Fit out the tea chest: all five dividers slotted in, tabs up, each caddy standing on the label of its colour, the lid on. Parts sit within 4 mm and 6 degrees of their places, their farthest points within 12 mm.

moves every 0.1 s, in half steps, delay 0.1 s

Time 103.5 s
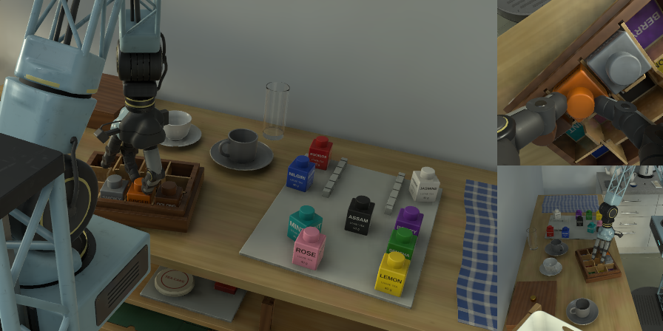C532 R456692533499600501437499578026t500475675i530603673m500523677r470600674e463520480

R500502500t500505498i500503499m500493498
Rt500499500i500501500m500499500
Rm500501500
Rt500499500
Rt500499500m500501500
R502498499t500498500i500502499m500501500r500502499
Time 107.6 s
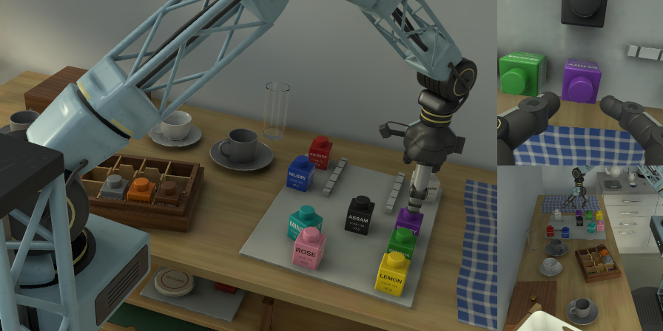C532 R602686522500600500529500596043t500466676i530625657m500532678r470619662e523551468

R498538501t500505500m500495500
R500528500t500508500m500492500
R500514500t500501500m500498500
Rt500504499i500498502m500494498r500505496
Rt500501500i500500499m500499500r500506495
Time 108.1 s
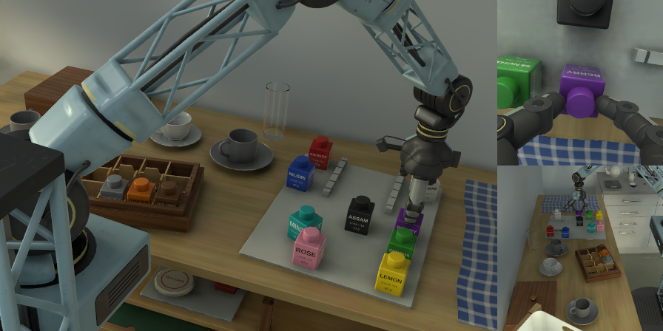C532 R602692522500600500529500596032t500471676i530625657m500526678r470619662e525554470

Rt500505500m500496500
Rm500502501
R500498500t500501500i500503497
R500482500t500503499i500503497m500494498r500499500
R498462501t500506498i500499500m500485496r500495504
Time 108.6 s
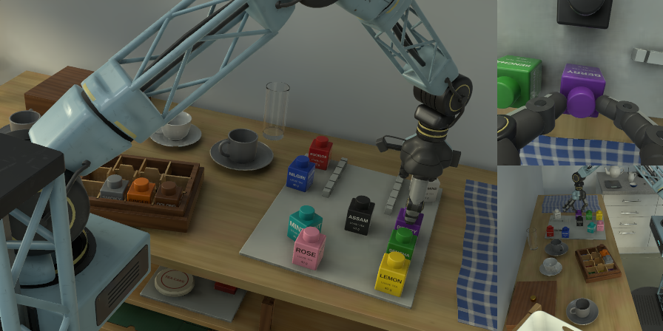C532 R602691522500600500529500596029t500474676i530620661m500526678r470624658e525553469

R489428500t500510496i500496504m500481494r500492506
R473406502t500510497i500494505m500485495r500492506
R442404505t500509498i500495504m500490497r500492506
R411418508t500495503i500509492m500510505r500507494
R423452506m500514506r500509493
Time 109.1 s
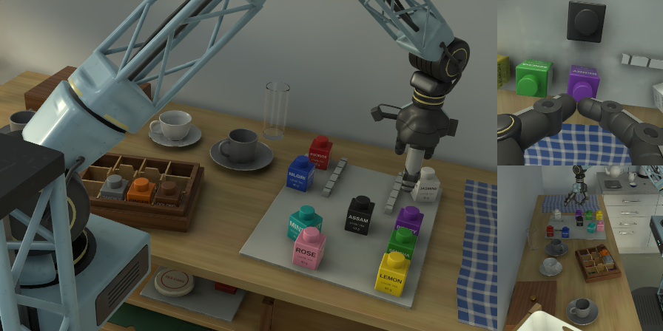C532 R591671523501600501529499596001t500484673i530614666m500508673r470615664e512539466

R462480502t500493503i500511491
Rr500504497
R504504500
hold
hold
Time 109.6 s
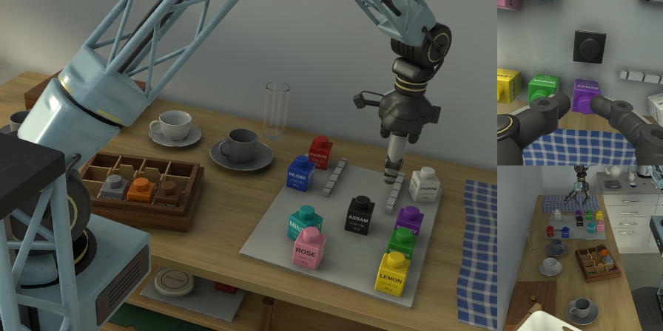C532 R586668523500600501529499596020t500477676i530625657m500521678r470625657e509536465

hold
R510506498t500498500m500502500
R523510498t500495500m500505500
R542522497t500491500m500508500
R556532496t500490500m500510500
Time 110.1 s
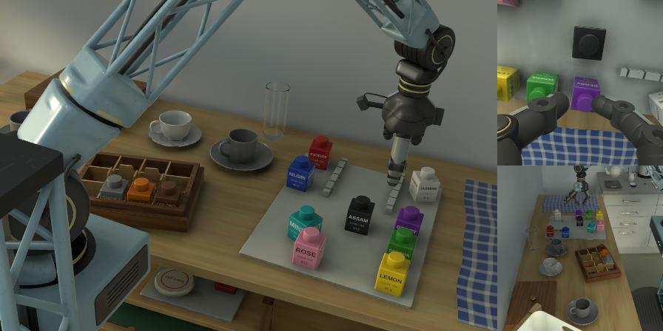C532 R591671523500600500529500596028t500474676i530625657m500525678r470625657e512539466

R560542494m500507500
R554546496
R535542497
R517532500
R504516499
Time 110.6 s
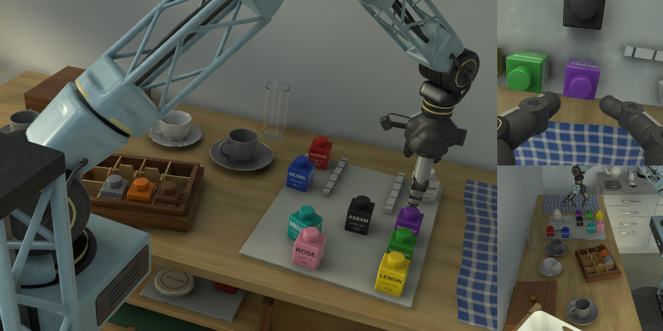C532 R602681522499600500529500596042t500466676i530625657m500532678r470625657e521549468

R500504500
hold
hold
R500512500
R500526500500502500500
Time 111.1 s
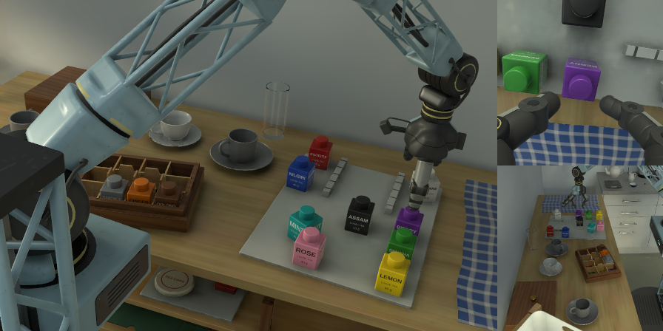C532 R602682522500600501529499596042t500466676i530625657m500532678r470625657e522549468

R498540501
R499542503500502500500t500502500m500498500
R498536501t500505500m500495500
R500526500t500509500m500491500
R499514498t500505500m500495500
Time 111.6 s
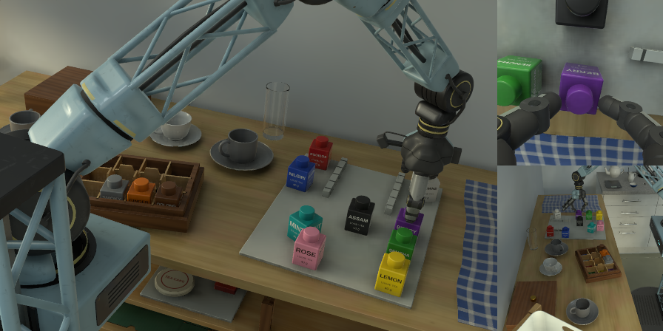C532 R602691522500600500530500595034t500470676i530625657m500528678r470625657e524554470

Rt500505500m500495500
R500500500t500502499m500497499
Rt500506498i500497502m500490497r500498502
Rt500510497i500493506m500484495r500493506
R500498500t500511497i500493506m500482494r500492507
R500482500t500512496i500492506r500492507
